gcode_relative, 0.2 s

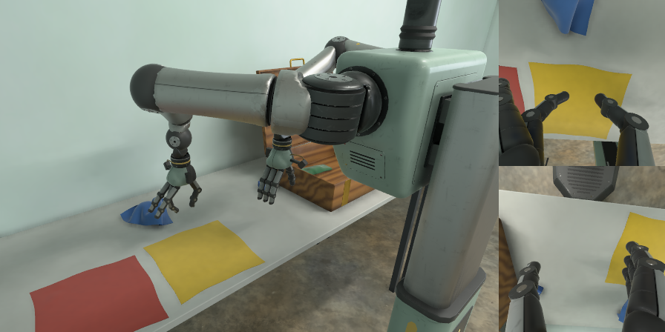R 400 9 172, 0 0 -100, -18 98 0, 126, tips 0 -76 145, 23 74 146, 0 74 146, -23 74 147. L 579 266 120, -1 0 -100, -1 -100 0, 39, tips 0 29 145, 23 -102 129, 0 -27 147, -23 -102 129. Base. Camera -280 712 684, 70 -59 -41, -64 -77 2

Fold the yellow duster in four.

T1 G91 G1 X0.0 Y0.3 Z0.0
T2 G91 G1 X-0.5 Y-7.0 Z-0.1 A0.0 B0.0 C0.0 S39.3
M100 (base) 0.0 6.7 0.0
